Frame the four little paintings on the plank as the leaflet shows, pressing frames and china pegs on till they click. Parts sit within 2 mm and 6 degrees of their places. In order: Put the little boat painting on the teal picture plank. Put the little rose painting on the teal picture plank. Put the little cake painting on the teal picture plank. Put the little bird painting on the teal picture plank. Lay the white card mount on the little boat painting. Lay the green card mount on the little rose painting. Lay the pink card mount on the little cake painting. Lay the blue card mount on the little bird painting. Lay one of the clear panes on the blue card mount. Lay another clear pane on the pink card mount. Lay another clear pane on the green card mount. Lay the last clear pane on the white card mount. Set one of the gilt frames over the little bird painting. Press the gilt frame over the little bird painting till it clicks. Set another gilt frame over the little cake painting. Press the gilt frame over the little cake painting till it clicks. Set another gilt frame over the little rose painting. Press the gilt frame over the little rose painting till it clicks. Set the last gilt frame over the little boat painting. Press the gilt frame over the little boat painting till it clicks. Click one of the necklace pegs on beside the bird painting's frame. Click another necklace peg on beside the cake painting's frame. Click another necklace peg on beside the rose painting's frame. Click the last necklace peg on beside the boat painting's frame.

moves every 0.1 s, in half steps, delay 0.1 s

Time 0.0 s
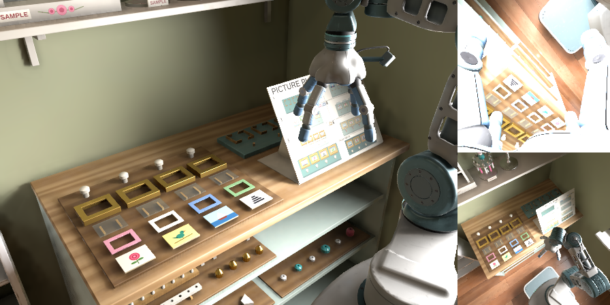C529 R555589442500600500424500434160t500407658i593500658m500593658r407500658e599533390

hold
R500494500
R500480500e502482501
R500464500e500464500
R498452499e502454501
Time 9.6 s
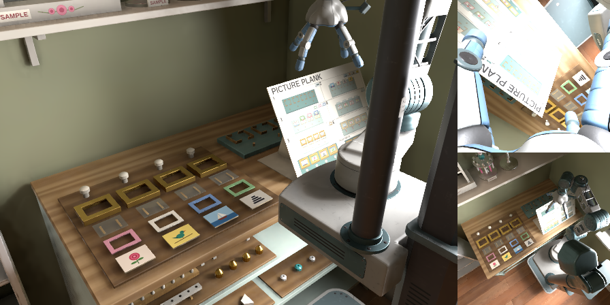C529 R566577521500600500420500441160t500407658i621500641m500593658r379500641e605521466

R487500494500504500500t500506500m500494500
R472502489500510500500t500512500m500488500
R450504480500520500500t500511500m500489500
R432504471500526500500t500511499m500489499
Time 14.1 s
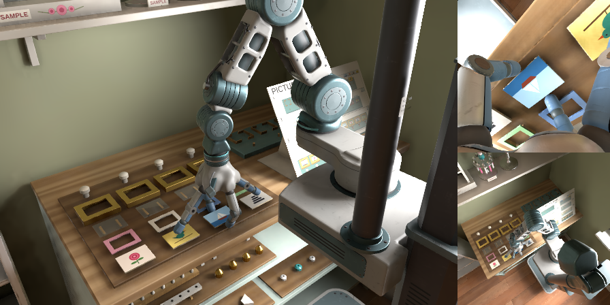C529 R491657451500600500440500580058t500461657i624500638m500539657r376500638e524529463

Rt500505500m500495500
Rt500502499i498500502m500495499r502500502
Ri496500504m500495498r504500504
Rt500504499i495500505m500493498r505500505
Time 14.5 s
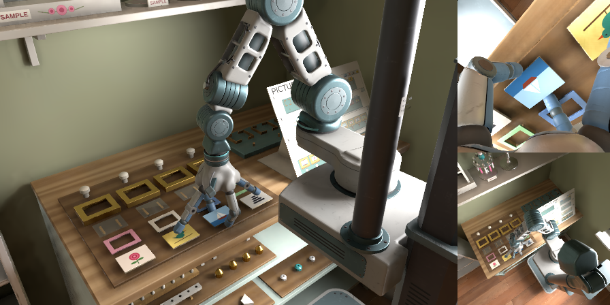C529 R491657451500600500440500580052t500465658i624500638m500536658r376500638e524529463

R500494500
R500482500i497500502r503500502
R500466509
R499452526i498500502r502500502
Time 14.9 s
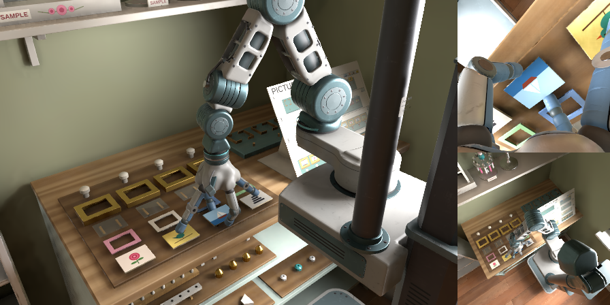C529 R491655451500600500440500580051t500465658i619500643m500535658r381500643e526528464

R499452553i494500504r506500504
R497464581
R494480599500502500500i497500502r503500502
R494492604i498500501r502500501
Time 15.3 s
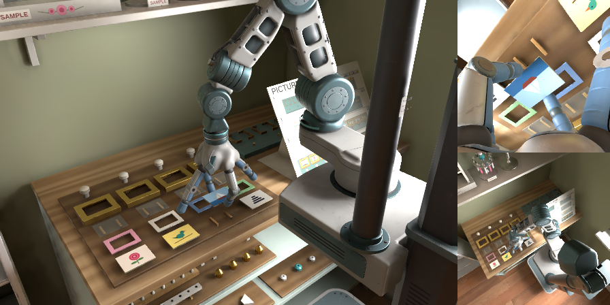C529 R491646461500600500440500580051t500465658i613500647m500535658r387500647e535525471

R496500605
R495502607
R497500607
R498500606
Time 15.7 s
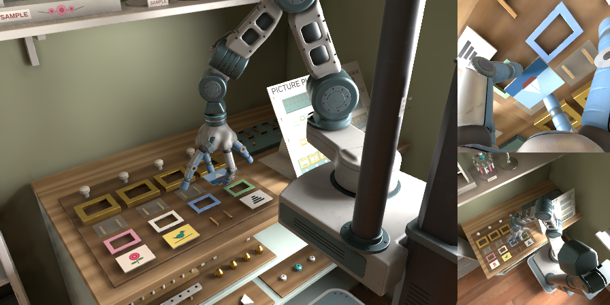C529 R490645484500600500440500580051t500465658i611500648m500536658r389500648e537526481

R500500605
R505500605
R512500604
R519500603
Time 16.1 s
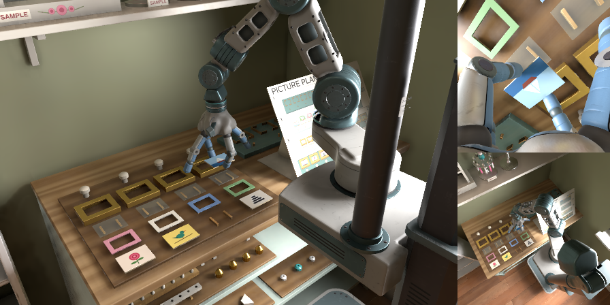C529 R490645509500600500440500580051t500465658i611500648m500536658r389500648e538529493

R524500603502502501500
R528500603
R532500600500502500500
R532500600
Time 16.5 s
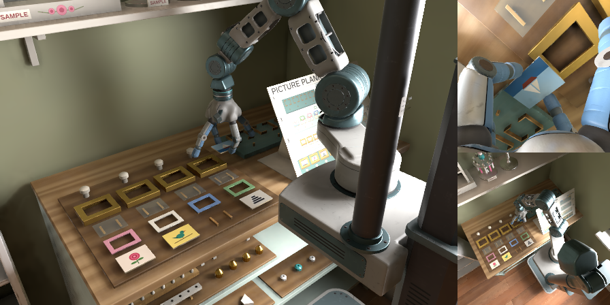C529 R496645531500600500441500581051t500465658i611500648m500536658r389500648e540532503

R533500601
R532502600
R531508593
R525516581e510534545
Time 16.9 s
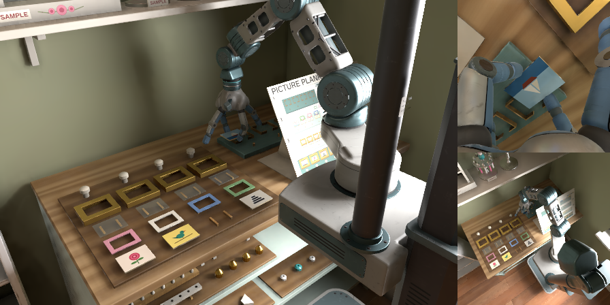C529 R502645550500600499441501581051t500465658i611500648m500536658r389500648e543536511

R519522558
R510526529
R503522508
hold
